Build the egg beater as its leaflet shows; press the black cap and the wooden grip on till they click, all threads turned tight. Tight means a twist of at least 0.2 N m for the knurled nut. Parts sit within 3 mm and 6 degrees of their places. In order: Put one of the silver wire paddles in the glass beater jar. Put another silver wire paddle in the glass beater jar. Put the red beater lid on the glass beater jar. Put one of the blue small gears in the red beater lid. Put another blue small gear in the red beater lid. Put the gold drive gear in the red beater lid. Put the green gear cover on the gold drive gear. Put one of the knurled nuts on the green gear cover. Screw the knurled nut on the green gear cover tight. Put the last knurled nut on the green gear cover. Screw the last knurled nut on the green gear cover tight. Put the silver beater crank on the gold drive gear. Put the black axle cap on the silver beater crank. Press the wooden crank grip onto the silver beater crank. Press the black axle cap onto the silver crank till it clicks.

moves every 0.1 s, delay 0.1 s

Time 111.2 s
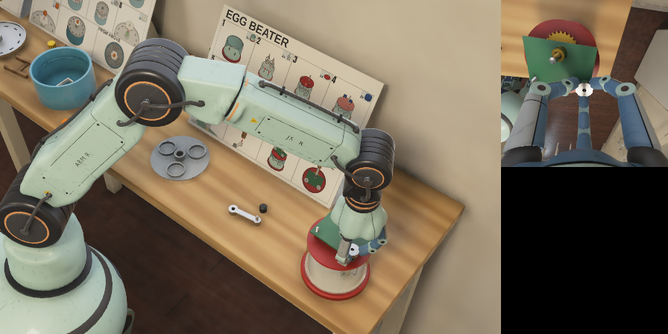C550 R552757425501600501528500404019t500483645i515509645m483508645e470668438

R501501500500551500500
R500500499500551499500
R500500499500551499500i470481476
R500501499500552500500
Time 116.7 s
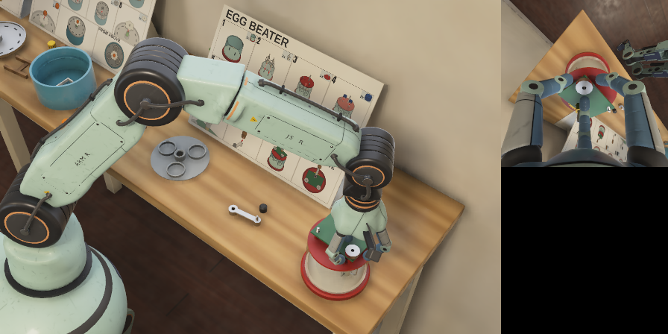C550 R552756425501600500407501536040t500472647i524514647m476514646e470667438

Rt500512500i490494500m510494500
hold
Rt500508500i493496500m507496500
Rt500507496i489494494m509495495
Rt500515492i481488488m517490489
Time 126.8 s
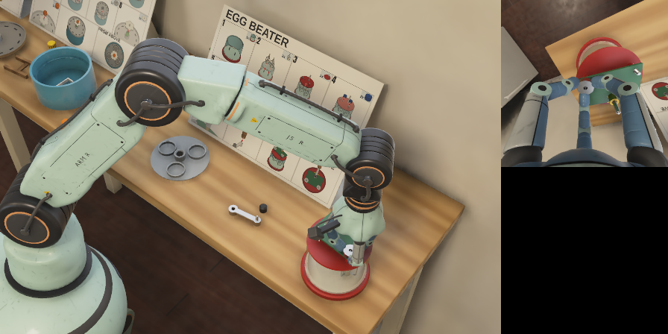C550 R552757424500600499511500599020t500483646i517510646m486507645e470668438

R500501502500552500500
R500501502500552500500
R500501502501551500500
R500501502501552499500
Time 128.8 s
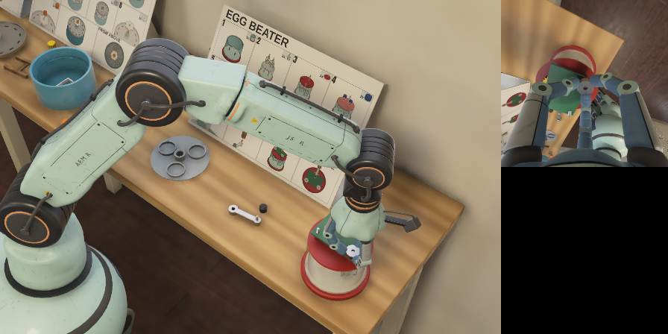C550 R552757425500600500421500438020t500483646i519508645m487510645e471668438

R499501500500548500500
R500501500500529500500t501524486m525480481
R500501500500510500500
Rt501524486i471485479m526481480
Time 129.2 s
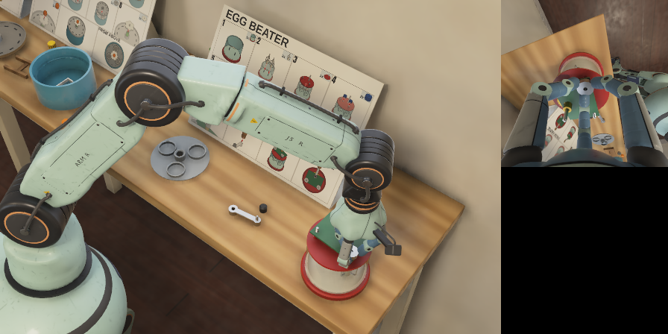C550 R552757425500600500400500497020t500483646i516510645m485508645e470668438

hold
Rt501518490i478488486m521485486
Rt500506497i492496496m508495496
Rt500499500i501501500m499500500
Rt500497500i502502500m497501500
Rt500496500i504503500m496502500
Rt500491500i507504501m493504500
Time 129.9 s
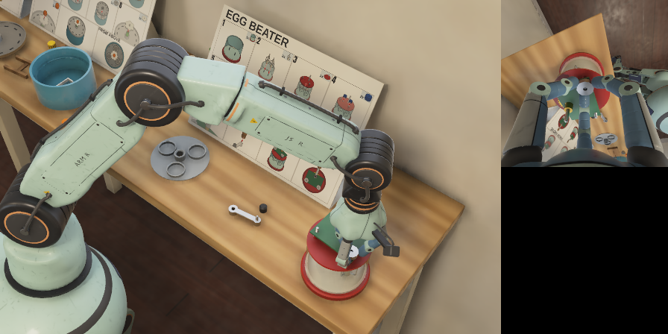C550 R552757425500600500400500499024t500481646i518511645m483509646e470668438

Ri508503501
Rt500495500i503501501m494504501
R500500500500497500500m496504501
R500499500500479500500m497503501
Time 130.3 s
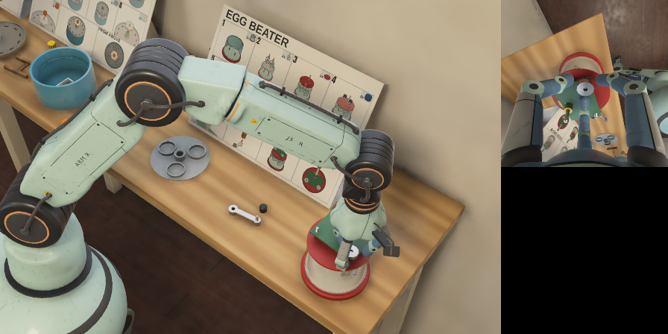C550 R552758425500600500400500498039t500472646i525515646m477513646e470668438

R499499500499460500500
R499499500499452500500
R499498500500450500500m501499500
R500499500500450500500
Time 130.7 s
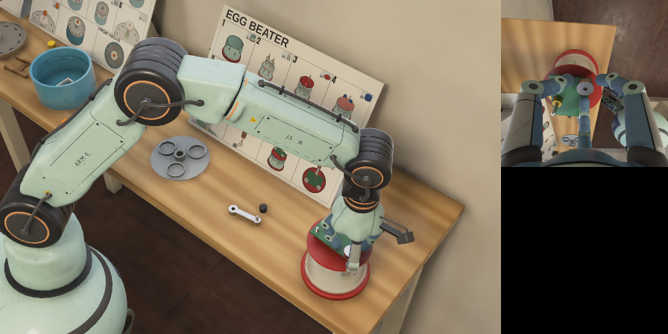C550 R551757425500600500419500442041t500472646i524514646m474515647e470667438

R500500499500450500500
R500500500500450501500m501499500
R500500500500454501500
R500500500500471500500
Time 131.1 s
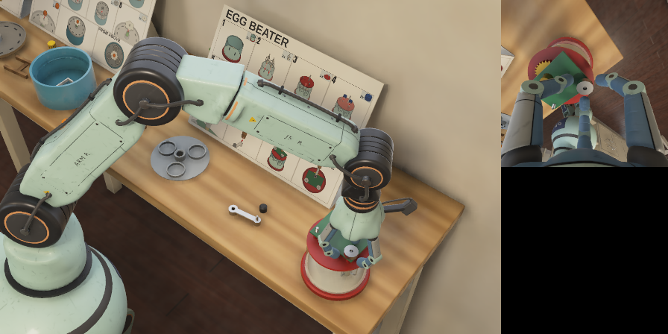C550 R551757425500600500481500402040t500472646i524514646m476514647e470667438

hold
hold
R500500500500500500500t500505500i495497500m505497500
Rt500511500i490494500m510494500
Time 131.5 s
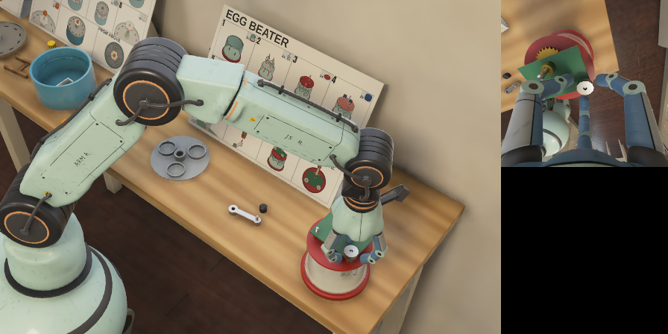C550 R551757425500600500497500400039t500472646i524514646m476514647e470667438

Rt500509500i493496500m507496500
Rt500508497i489493495m511494495
Rt500516492i478487486m522487486
Rt500518490i476485484m524486484
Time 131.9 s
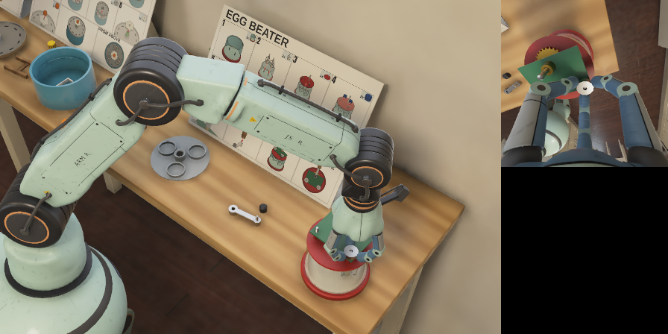C550 R551757425500600500497500400023t500481646i517510647m483510647e470667438

R500500500500503500500t500518490i476486484m524487484
R500500500500521500500t500519489i475485483m525487483
R500500500500540500500
R501501500500549500500t500521488i472485480m526484481
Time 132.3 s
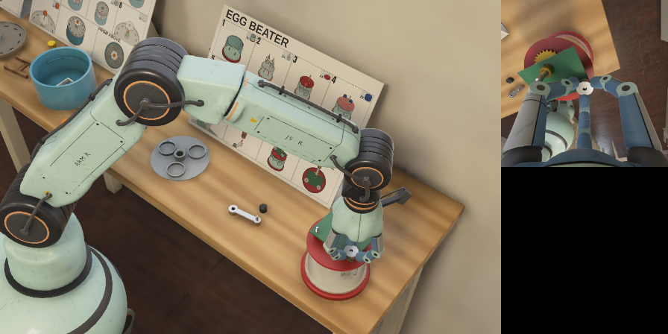C550 R551757425500600500476500403020t500482645i516509645m485509645e470667438

R501501500500551500500t500523486i468483476m529482477
R501501500500550499500t500526483i465482472m532480473
R501501500500551499500t500527482i464481470m534479471
R500501501500551500500
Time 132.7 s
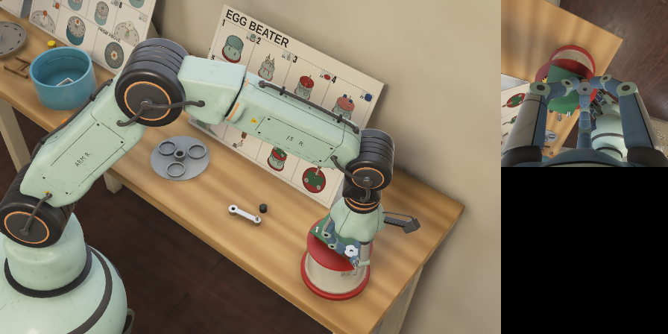C550 R552757425500600500421500439019t500483644i516509645m485509645e470668438

R500501501500547500500t500527483
R500501500500528500500
R500500500500510500500
hold
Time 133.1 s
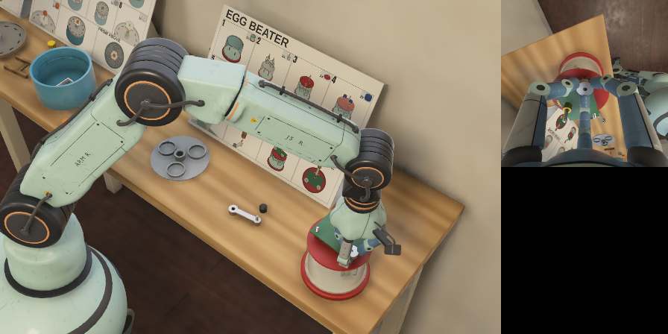C550 R552757425500600500400500498019t500483644i516509645m485509645e470668438

Rt500524485i466482473m531480475
Rt500517491i475487484m522486485
Rt500506497i491495496m508495496
Rt500499500i501500500m499500500
Rt500497500i502501500m498501500
Rt500496500i504502500m496502500
Rt500493500i505504500m494504500
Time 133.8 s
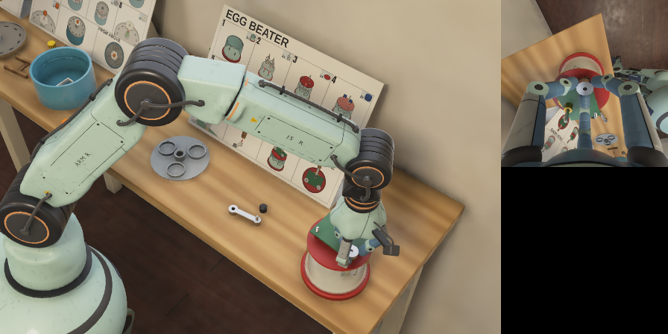C550 R552757425500600500400500499025t500480645i518510646m483510645e470668438

Rt500494501i506504500m493504501
Rt500496502i504503501m495502501
R500500500500497500500i502501501m498501501
R500500500500479500500t500499501
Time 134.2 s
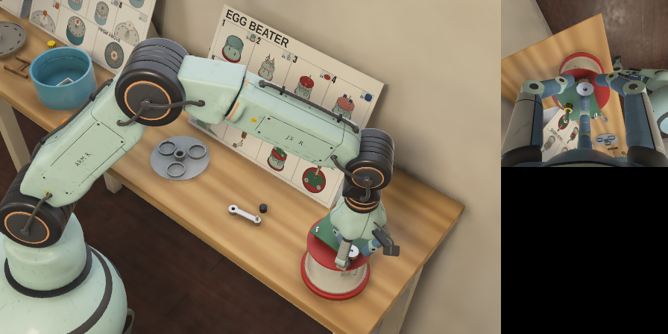C550 R552757425500600500400500498038t500474646i524514646m477514646e470668438

R500499500500459500500
R499499500500450500500
R499499500500449500500
R499499500500449500500
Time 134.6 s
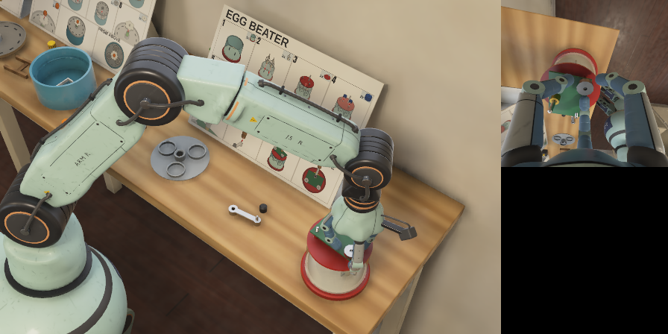C550 R551757425501600500425500434039t500473647i524514647m477514646e470667438

R500499500500448501500
R500500500500449501500
R500500500500449500500
R500500500500448500500
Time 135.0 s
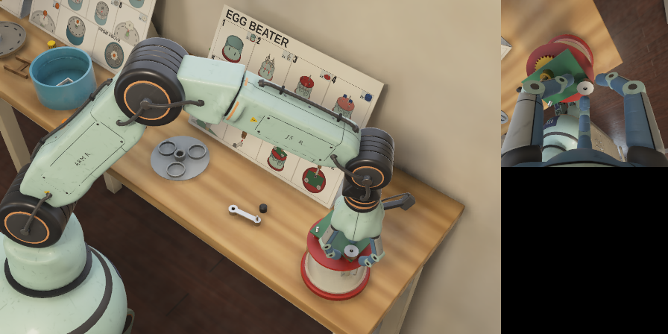C550 R551757425500600500485500401039t500473647i524514647m477514646e470667438

R500500500500449500500
R500500500500449500500
R500500500500449500500
R500500500500448500500
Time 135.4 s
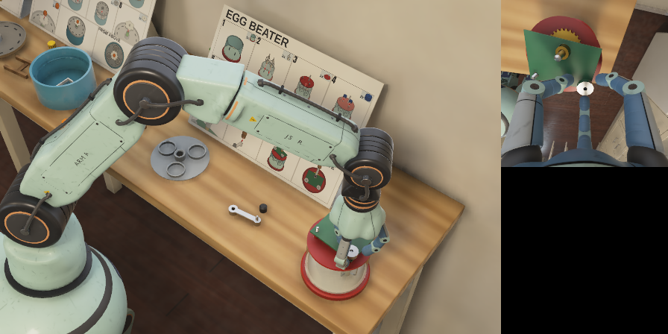C550 R551757425500600500559500419039t500473647i524514647m477514646e470667438

R500500500500449500500
R500500500500449500500
R500500500499449500500
R500500500499449500500
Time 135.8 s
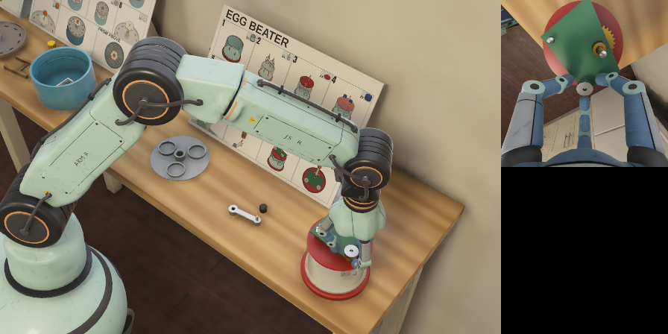C550 R551757425501600500600499494039t500473647i524514647m477514646e470667438

R500500500500448501500
R500500500500449501500
R501500500500448500500
R500500500500448500500
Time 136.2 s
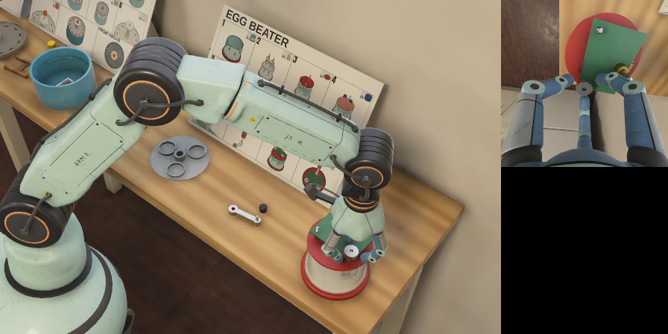C550 R551757425500600500581500559039t500473647i524514647m477514646e470667438

R500500500499448500500
R500500500499449500500
R500500500500449500500
R500500500500448500500
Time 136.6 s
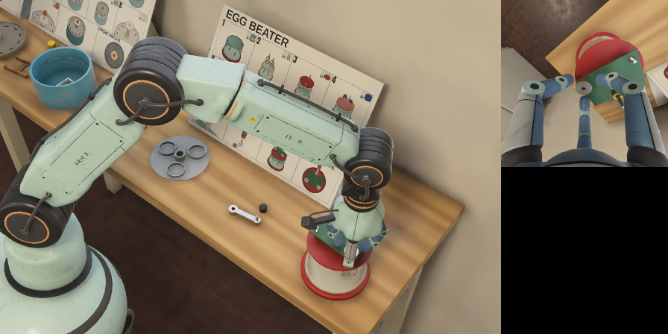C550 R551757425501600500515500599039t500473647i524514647m477514646e470667438

R500500500500448500500
R500500500500449500500
R500500500499449500500
R500500500499448500500
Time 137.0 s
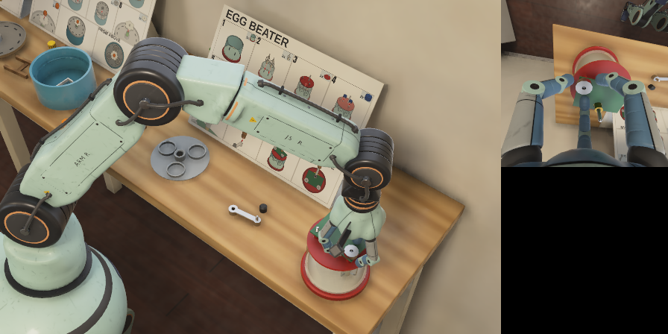C550 R551757425501600500440500580039t500473647i524514647m477514646e470667438

R500500500500452500500
R500500500500471500500
hold
R500500500500499500500
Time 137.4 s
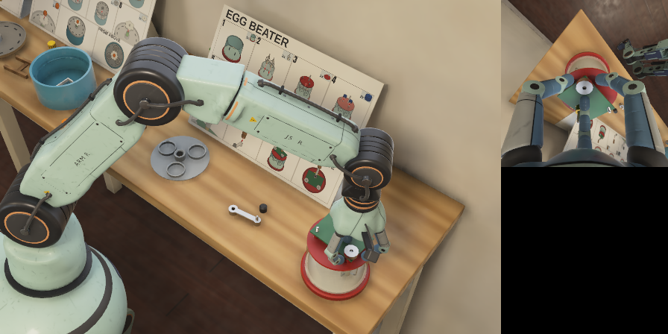C550 R551757425501600500407501537039t500473647i524514647m477514646e470667438

Rt500506500i495497500m505497500
R500500500500500500500t500504499i496498499m503498499
Rt500514494i483490492m516490492
Rt500505500i495498500m504498500
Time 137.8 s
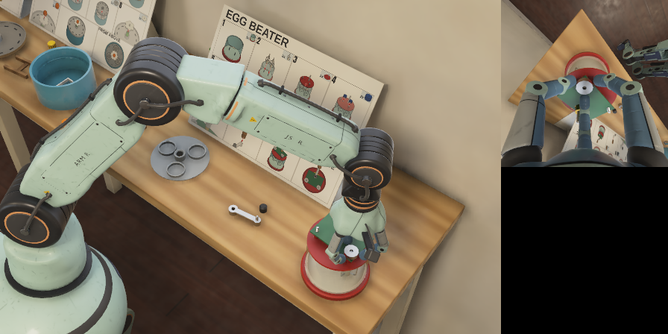C550 R551757425501600500407500536031t500477646i521512646m480512646e470667438

Rt500497502i501501502m501499502
Rt500506498i492495496m507496497
Rt500519489i476485483m523487484
Rt500526484i469482475m530483476
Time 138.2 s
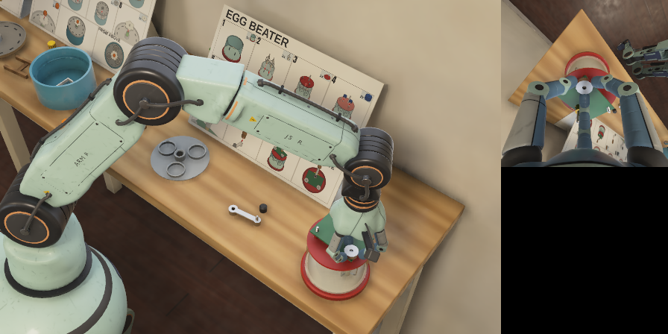C550 R551757425501600500407500536021t500480645i516510645m485508645e470667438

R500500500500503500500i471483478m528484479
R500500500500516500500i471483478m528484479
R501500500500530500500i470483478m529484478
R501501500500536500500t500524486i469483477m529482477
